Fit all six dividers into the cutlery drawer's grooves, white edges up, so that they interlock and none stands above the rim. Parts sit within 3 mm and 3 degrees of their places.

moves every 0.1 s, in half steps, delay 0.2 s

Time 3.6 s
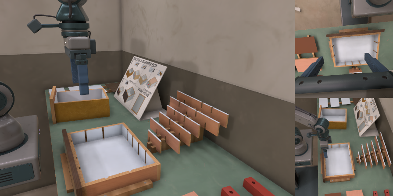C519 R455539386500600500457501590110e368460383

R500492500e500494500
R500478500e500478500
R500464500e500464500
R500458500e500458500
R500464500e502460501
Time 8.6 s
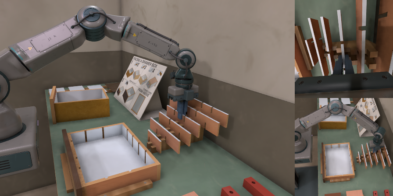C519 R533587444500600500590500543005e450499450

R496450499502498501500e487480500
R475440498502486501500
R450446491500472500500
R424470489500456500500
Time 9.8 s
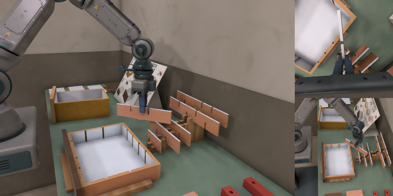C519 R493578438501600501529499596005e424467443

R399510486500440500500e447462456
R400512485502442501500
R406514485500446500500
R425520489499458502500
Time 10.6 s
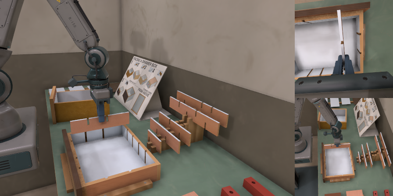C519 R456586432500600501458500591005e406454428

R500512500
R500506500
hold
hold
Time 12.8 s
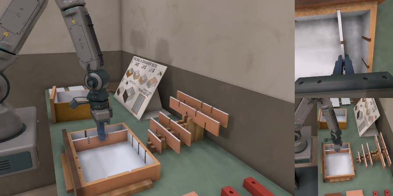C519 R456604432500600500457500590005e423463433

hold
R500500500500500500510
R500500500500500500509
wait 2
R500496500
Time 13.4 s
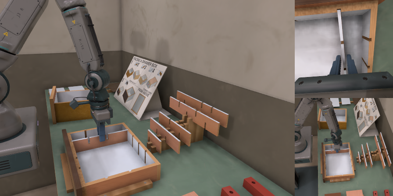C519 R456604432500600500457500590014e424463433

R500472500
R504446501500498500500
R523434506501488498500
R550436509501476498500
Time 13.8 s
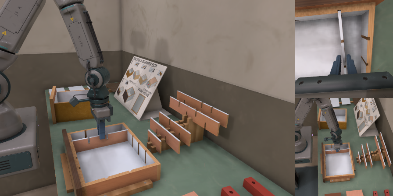C519 R456600432500600501457500590014e421462433

R578450514498464499500
R595462520498454499500e524512510
R603468521499452497500e537520510
R603468521501452498500e540522505
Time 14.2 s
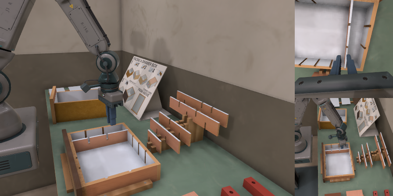C519 R469588435501600501439500579014e414458431

R603468521501452498500
R603470521499452497500
R602470522499452497500
R601468520501452498500
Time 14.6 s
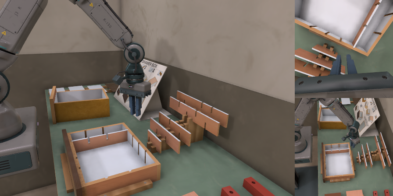C519 R488581439502600501417501555014e423462432

R603468521501452498500
R603468521499452497500
R602468522499452497500
R602468522499452497500
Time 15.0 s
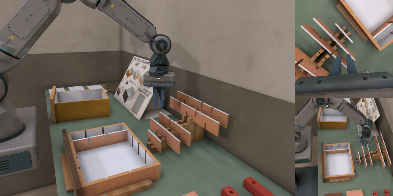C519 R511575444502600501402502521014e435470432

R603468521499452496500
R601470520501452496500
R591480519499458497500
R581494517499464497500
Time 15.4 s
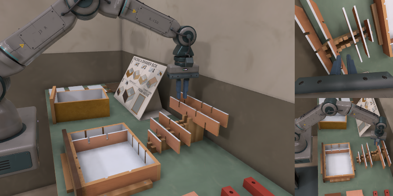C519 R533568449503600501401503485014e449483431

R557516513501474498500
R529540508501486498500
R511548504
R505544504
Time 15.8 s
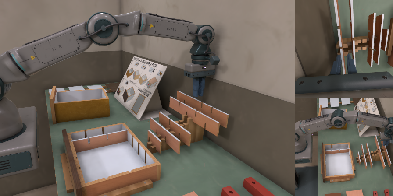C519 R550568452503600501410503457014e462503430

R502530501
R500512500
hold
hold
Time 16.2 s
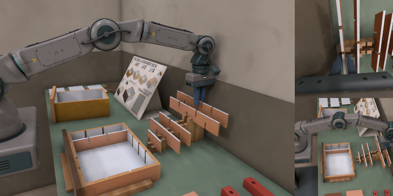C519 R551576453504600501410504457014e464508430

R502500501500500500486
hold
hold
hold
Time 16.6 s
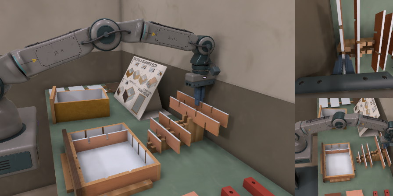C519 R551576453504600501410504457006e464508430

hold
R500484500
R498456499
R482440492
R457444479500500500500e458412498
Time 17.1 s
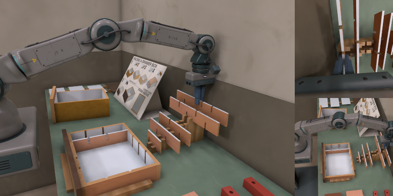C519 R551574453503600501410504457005e464508430

R431468468499500502500
R414496460
R406514455
R402520454
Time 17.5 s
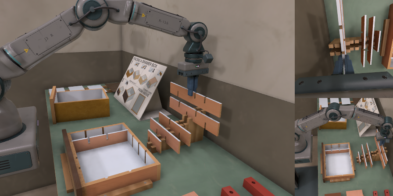C519 R543565449504600501410504457005e455491429

R401520455
R401520455499500504500
R402520454
R402520454
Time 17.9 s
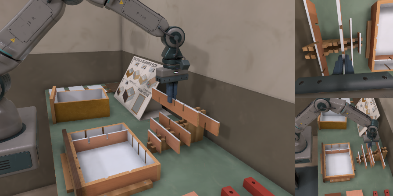C519 R519569438504600501410504457005e441472424

R402520454e445460483
R402520454
R403520456499500504500
R402520454
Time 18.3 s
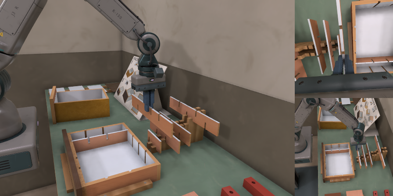C519 R498573427503600501410503456005e428462419

R402520452
R404520454
R403520456
R406520455
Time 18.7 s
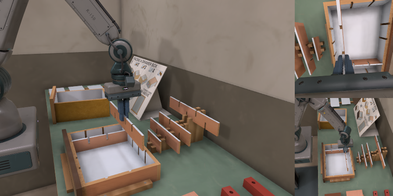C519 R477578417502600500410502456005e416455414

R418522461499502502500
R440530471
R465534484499500502500
R486532493
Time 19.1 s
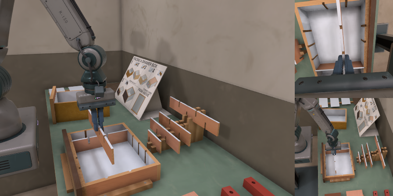C519 R458583408501600500410501457005e407451409

R498524499
R500516500
R500508500
hold
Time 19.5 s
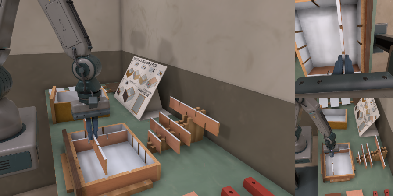C519 R455589406500600500410500457005e411452409

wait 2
R500502500
R502504501
R502506501
R500506500
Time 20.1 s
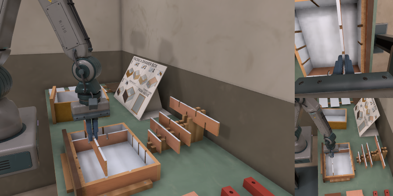C519 R455590406501600500410500457005e413453409

R498508499
R500512500
R502520501
R500528500
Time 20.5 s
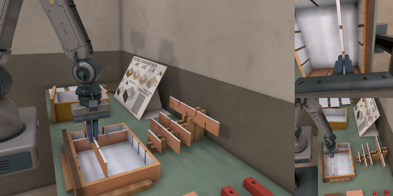C519 R455591406500600500410500457005e414454409

R500534500
R500538500
R500534500
R500526500
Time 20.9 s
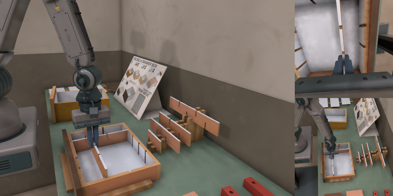C519 R455597406500600500410500457005e421457409

R500516500
R500510500
R500506500
R500502500
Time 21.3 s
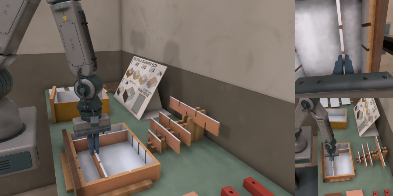C519 R455603406500600500410500457005e428460409

hold
hold
R500502500500500500511
hold
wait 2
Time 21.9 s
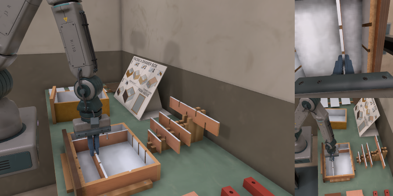C519 R455604406501600500410500457015e428461409

R500484500
R500458500
R514440507e442470514
R538438517e453478520
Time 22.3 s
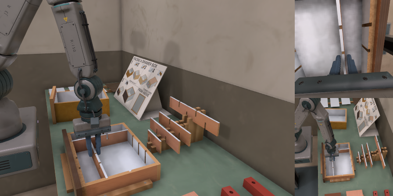C519 R455604406500600500410500457016e427460409

R565450531e482494521
R586468538e514510522
R595480543e536520525
R599482545e542524525
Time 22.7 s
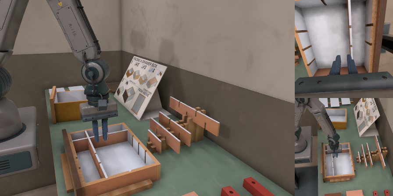C519 R463591410501600500410501457016e418455412

R599482545e542528525
R597482544e543530523
R597482544e545532524
R599482545e547536523
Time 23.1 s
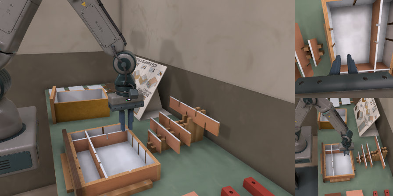C519 R484586420500600499410500457016e426460418

R599482545e547542523
R597482544e550546521
R594488541e552550520
R588500539e552556520
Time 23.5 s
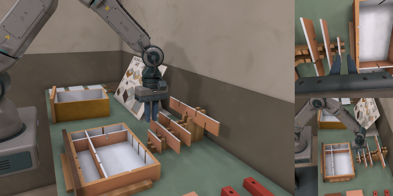C519 R503583429500600500410500457016e436468423

R566520529e545552516
R533542514e535540510
R509550503e523528506
R502546501e516520503
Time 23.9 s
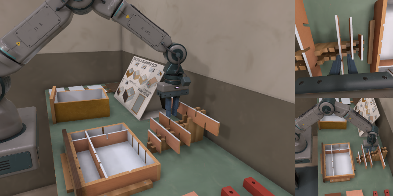C519 R523583438500600499410500457016e447480427

R500532500e510514501
Re504506501
R498502499
R500500500
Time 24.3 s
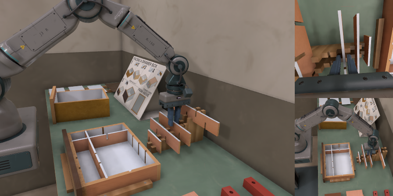C519 R525592439500600500410500457016e451485428

hold
R500500500500500500484
hold
hold
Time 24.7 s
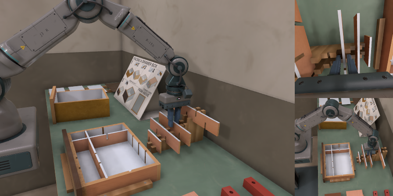C519 R525593439501600500410500457016e451485428

hold
R500486500
R500462500
R489442494500508500500
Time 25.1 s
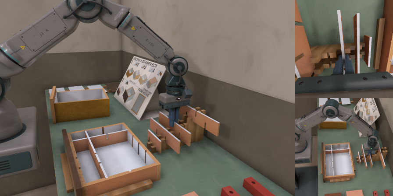C519 R525592439500600500410500457005e451485428

R472436484500522500500
R449452470502540501500
R425480459501556503500
R413500453499566502500
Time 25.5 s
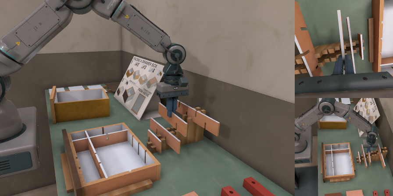C519 R521581436501600500405501468005e446478427

R411506452499570502500e446456503
R411506450499572502500e449462501
R411506450499570502500e450464498
R411506450499570502500
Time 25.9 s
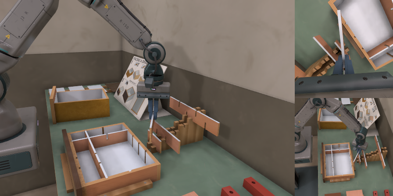C519 R502580426500600500402500518005e434467426

R411506450499570502500
R413506451500568500500
R415506452500566500500
R425510459499558502500
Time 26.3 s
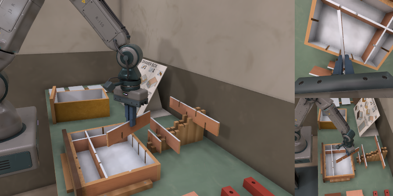C519 R483582415500600500424500566005e423460424

R445522470499544502500
R470528483499526502500
R488530492
R498524499
